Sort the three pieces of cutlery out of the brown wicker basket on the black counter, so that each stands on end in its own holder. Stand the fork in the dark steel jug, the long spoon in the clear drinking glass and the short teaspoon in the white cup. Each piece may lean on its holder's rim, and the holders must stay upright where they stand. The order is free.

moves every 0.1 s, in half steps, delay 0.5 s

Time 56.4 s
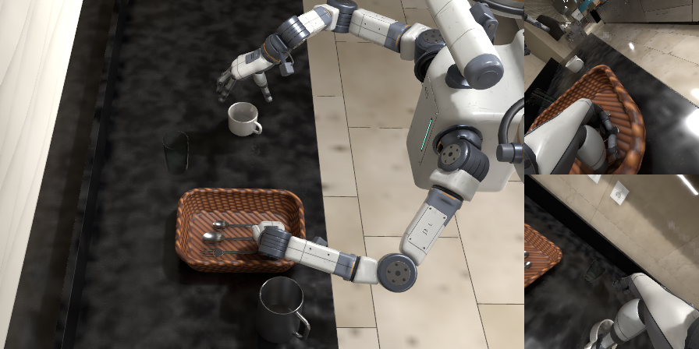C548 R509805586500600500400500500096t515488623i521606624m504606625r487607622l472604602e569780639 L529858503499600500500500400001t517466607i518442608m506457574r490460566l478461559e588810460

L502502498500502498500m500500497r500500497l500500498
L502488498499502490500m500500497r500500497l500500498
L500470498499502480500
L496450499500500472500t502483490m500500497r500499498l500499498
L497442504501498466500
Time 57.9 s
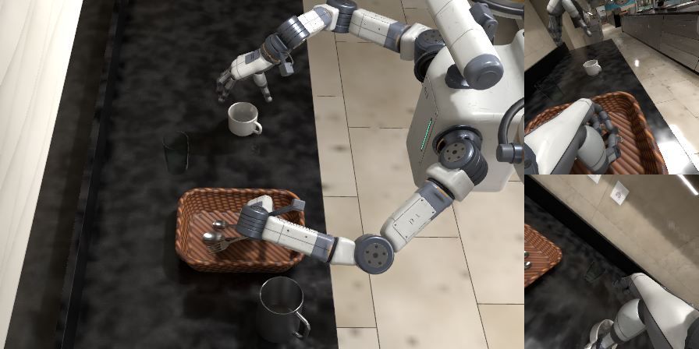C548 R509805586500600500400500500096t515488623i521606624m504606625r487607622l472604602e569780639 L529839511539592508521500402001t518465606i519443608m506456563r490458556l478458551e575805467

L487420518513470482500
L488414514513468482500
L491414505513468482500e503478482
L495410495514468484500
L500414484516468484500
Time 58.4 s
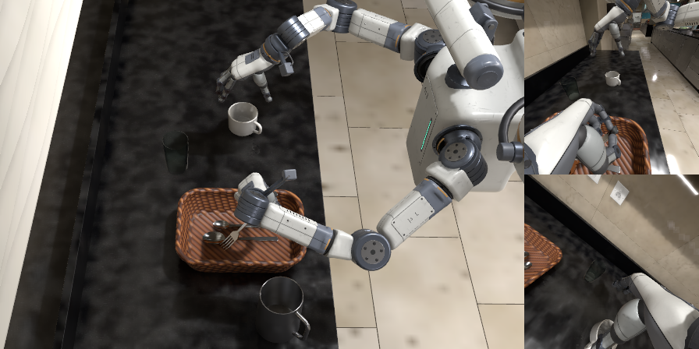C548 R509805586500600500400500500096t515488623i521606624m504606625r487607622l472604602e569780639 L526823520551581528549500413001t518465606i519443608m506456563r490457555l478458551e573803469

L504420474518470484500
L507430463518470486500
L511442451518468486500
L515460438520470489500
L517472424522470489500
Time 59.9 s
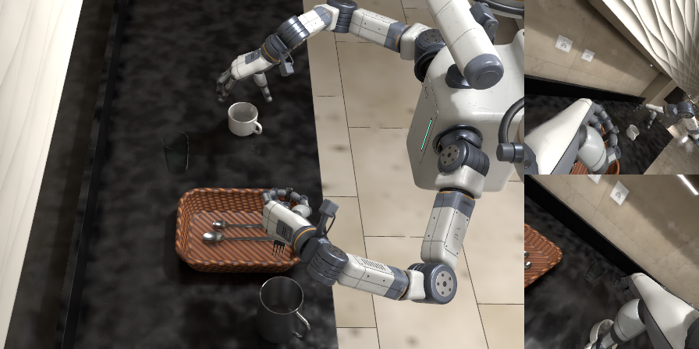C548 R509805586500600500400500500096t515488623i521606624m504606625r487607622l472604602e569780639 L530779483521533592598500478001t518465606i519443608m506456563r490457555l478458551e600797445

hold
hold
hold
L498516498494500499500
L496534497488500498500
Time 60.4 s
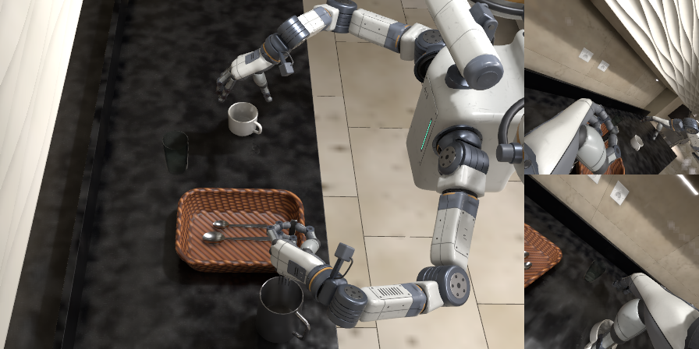C548 R509805586500600500400500500096t515488623i521606624m504606625r487607622l472604602e569780639 L531779466511524596599500489001t518465606i519443608m506456563r490457555l478458551e606795442

L495556503488498498500i503516489m500499500
L497572510490498499500
L499578510492500499500
L499576508494500499500
L499570504496500499500
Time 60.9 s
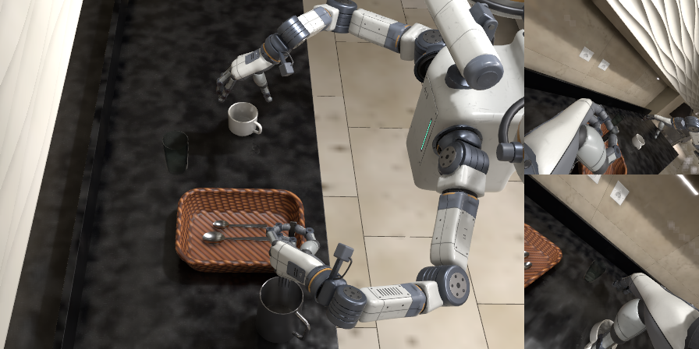C548 R509805586500600500400500500096t515488623i521606624m504606625r487607622l472604602e569780639 L531781466511527596599499489001t518465606i519443608m506456563r490457555l478458551e606795442

L500556502
L500544500e505510505
L500534500498500500500
L500526500
L500524502
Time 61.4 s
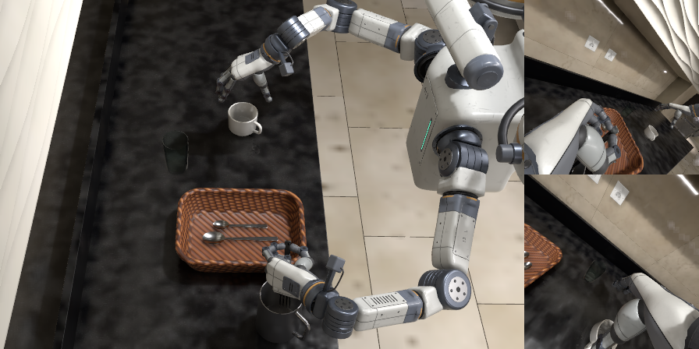C548 R509805586500600500400500500096t515488623i521606624m504606625r487607622l472604602e569780639 L530801468511534593599497490002t518465606i518443608m506455563r490457555l478458551e609801444

L500520500
L500516500
L500514500
L500510500
hold
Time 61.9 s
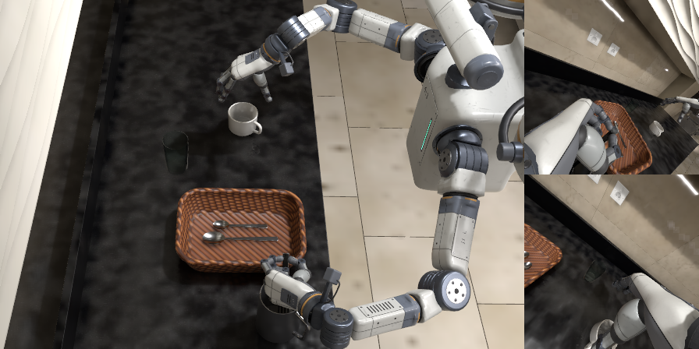C548 R509805586500600500400500500096t515488623i521606624m504606625r487607622l472604602e569780639 L530811468511535593599498489002t518465606i518443608m506455563r490457555l478458551e609805446

L500500500
L500500500
hold
Lt502487494i503513492
Lt501496498i501505498
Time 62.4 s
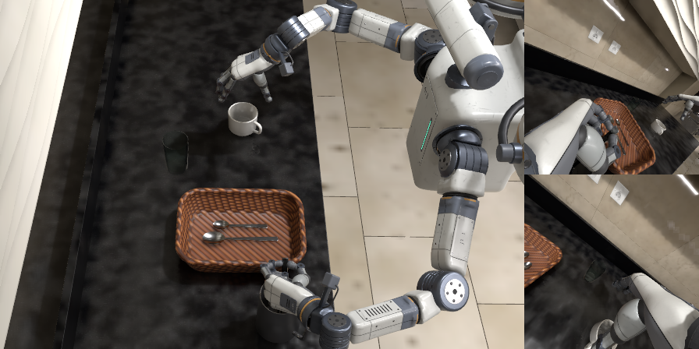C548 R509805586500600500400500500096t515488623i521606624m504606625r487607622l472604602e569780639 L531815468511535593599497489002t518465606i518443608m506455563r490457555l478458551e609806447

Lt500501500i500499500
Lt500504500i500496500
Lt499506501i499494500
Lt499506500i499492500m500501505r500502504l501502504
Lm500502507r500501503l500501503
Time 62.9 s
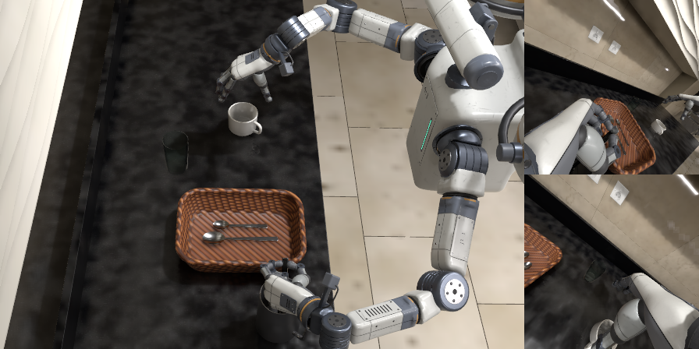C548 R509805586500600500400500500096t515488623i521606624m504606625r487607622l472604602e569780639 L531815468511535593599497489002t518465607i518443608m506455563r490457555l478458551e609806447

Lm500502508r500502506l501502506
Lm500500506l500501503
Lr500500502l500500503
Lm500500502r500500502l500500502
Ll501501502
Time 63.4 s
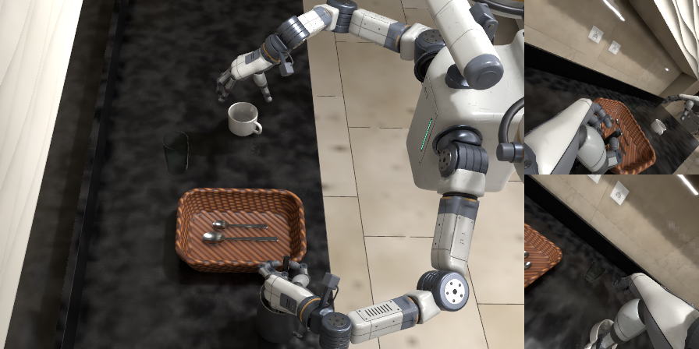C548 R509805586500600500400500500096t515488623i521606624m504606625r487607622l472604602e569780639 L531815468511535593599497489011t518472607i518435608m506456566r490458558l478460553e609806447

Lm500500501r500500502l501500502
Lr500500502
Ri499500500m500493500r500499500 Lr500500502
Ri497500500m500467494r500480501l501492504
Ri495500500m501445473r501448487l503463506
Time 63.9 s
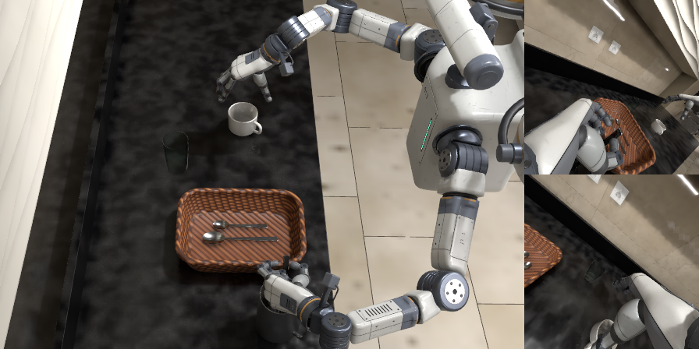C548 R509805586500600500400500500096t515488623i521606624m504606625r487607622l472604602e569780639 L531815468511535593599497489012t517472607i517434608m506457573r490459563l478461558e609806447

Rm502451457r502438457l507439486
Ri497500500m502474462r502461448l506449460
Rm501493480r502488463l504476456
Rm500498493r501499488l500497476
Rm500500495r500500498l500500492
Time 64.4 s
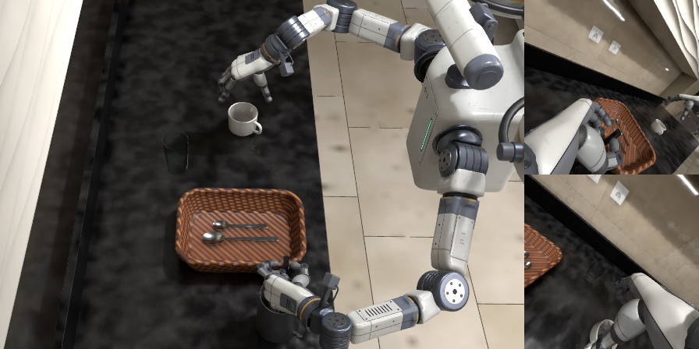C548 R509805586500600500400500500084t515488623i518605624m504569616r488579621l473590608e569780639 L531815468511535593599497489013t517472607i517434608m506456574r490459566l479461559e609806447

Rt500505501i500491501r500500497l500500495 L500498498
R501500494t500512501i500484500 L499484492
R502500488t500514501i500485496 L499464482500498500500
R504500486t500512497i500486486 L499436464500490500500
R504500488t500510491i501488484 L504414446500480500500
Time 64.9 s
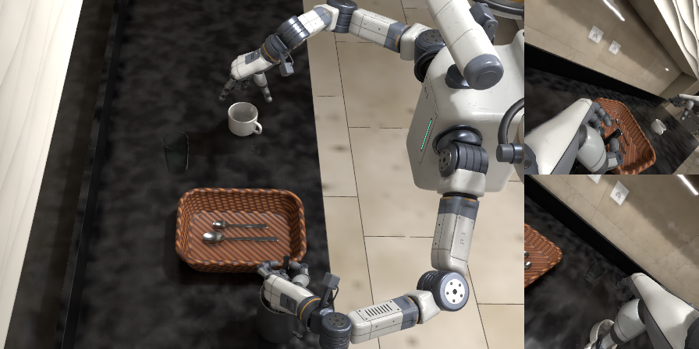C548 R509805586500600500400500500071t515488623i515605624m506543578r490540569l479539564e569780639 L531815468511535593599497489013t517472607i517434608m506456574r490459566l479461559e609806447

R503500492t500512483i501490489 L513410425500472500500
Rt500509486i501490496 L520424406502470500500
Rt501511491i501491499 L526454391502474500500
R498500500t501511497 L529480383500480500500
Rt501511499i500496500 L524496400500486500500
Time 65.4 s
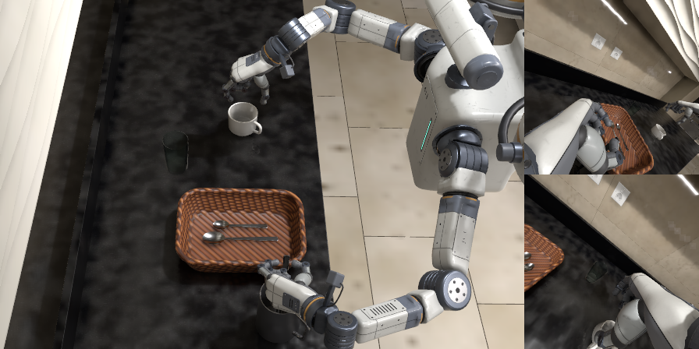C548 R509805583500600500400500500043t515505623i515581615m506544575r490540566l478539560e568780638 L530805462506535593600497495013t517472607i517434608m506456574r490459566l479461559e609803445

Rt500503499i501494498m500500499r500501499l501501499 L518504428500490500500
Rt500498500i500498500r500501500l501500500 L509506463
Rt501500500
Rt501503500 L500502500
Rt500503499i500497499
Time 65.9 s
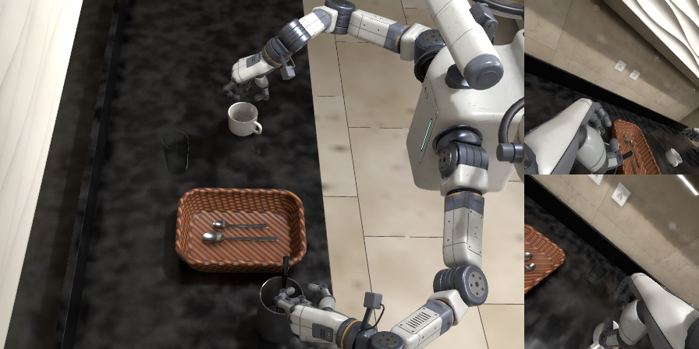C548 R509805583500600500400500500018t517523607i517568608m506544575r490540566l478539560e568780637 L535790435484535592598497518013t517472607i517434608m506456574r490459566l479461559e613792440

Rt500502500i500501500m500500501
R500500498i500501500
R503502494498496500500
R504504486494492497500
R507508481491490495500
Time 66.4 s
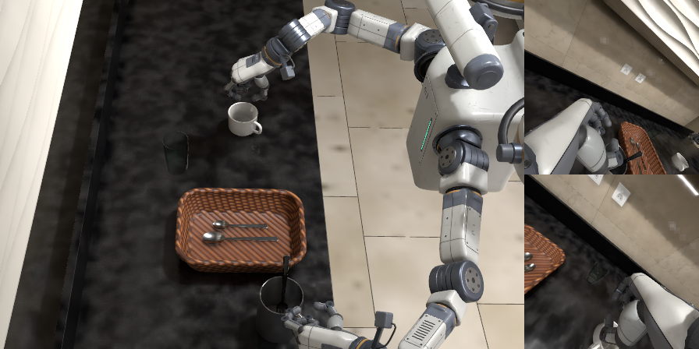C548 R509805583500600500400500500013t518527606i517566608m506544574r490541566l479539560e568780637 L537791428481535592598497521013t517472607i517434608m506456574r490459566l479461559e610787439

R508508473487488494500e502502502
R511508467483484493500e503500505
R514506462481480493500e503500505
R517506454477478493500e504508503
R519502450471478492500e504508503
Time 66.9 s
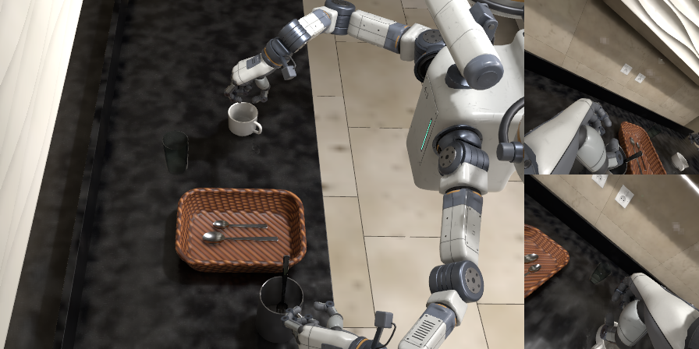C548 R510806580502600496400502495012t517528606i518566608m506544575r490541566l479539560e568781637 L537791428481535592598497521013t517472607i517434608m506456574r490459566l479461559e610787439

R522498445467478491500e505508505
R524490443463478491500e505508505
R525480441457478492500e505508505
R520470442452480493500e507508507
R518462444449484493500e507512505
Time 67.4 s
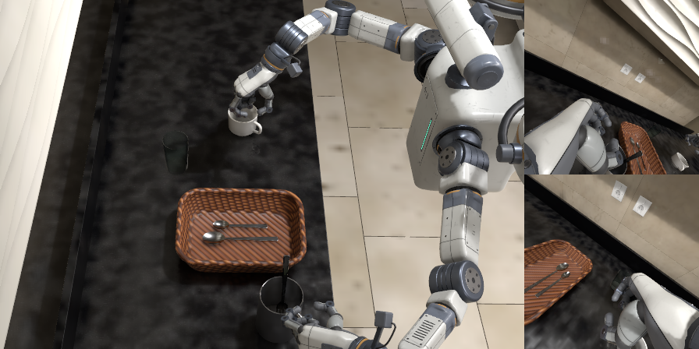C548 R514807568511597477403505476012t517528606i518566608m506544575r490541566l479539560e569782638 L537791428481535592598497521013t517472607i517434608m506456574r490459566l479461559e610787439

R513450449445488492500e507512505
R504438456440494493500e509512507
R492430469438502493500e509512507
R480424483434510493500e511516508
R466422499434518493500e511514508
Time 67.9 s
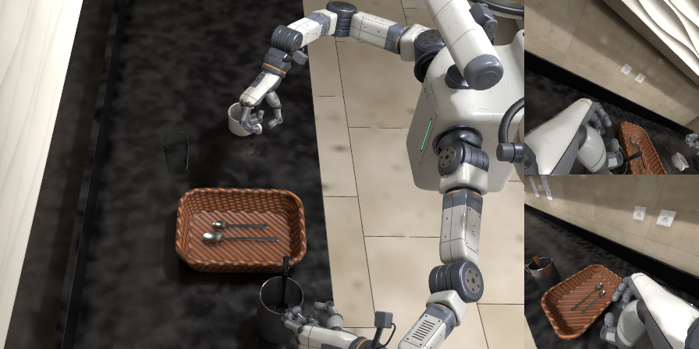C548 R520802553523582448409499458012t517528606i518566608m506544575r490541566l479539560e570784639 L537791428481535592598497521013t517472607i517434608m506456574r490459566l479461559e610788439

R449424517437526491500e511514508
R432430537437536487500e509514505
R419446557440542481500e511512508
R418462565436544465500
R441482546422530436500
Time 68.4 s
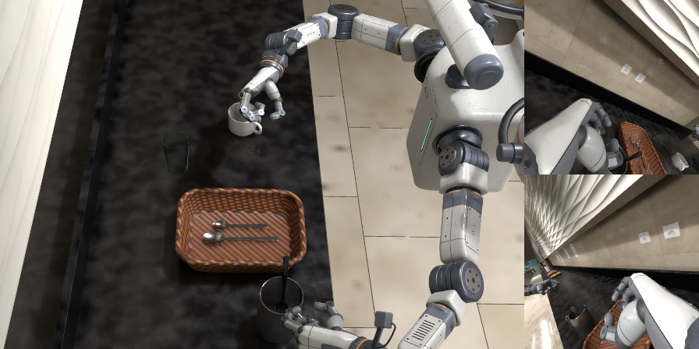C548 R517780543524535409407480468012t517528606i518566608m506544575r490541566l479539560e573787641 L537791428481535592598497521013t517472607i517434608m506456574r490459566l479461559e610787439

R478496511407504416500
R502506488404486411500
R510516483406482412500
R510526485408480412500
R512538486408480410500e507540479
